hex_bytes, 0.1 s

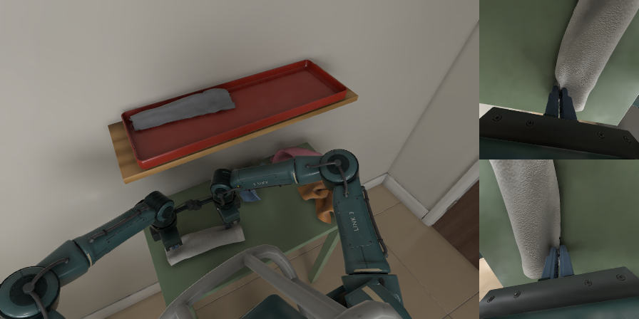R -51 818 453, 1 100 -4, -45 4 89, 5. L -211 811 380, 0 100 -1, 44 -1 -90, 5. Base. Camera 836, -1 75 67, 100 1 0

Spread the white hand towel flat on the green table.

8017FE7ED7EE7F6801F497FB8057F4800800800F55800800800
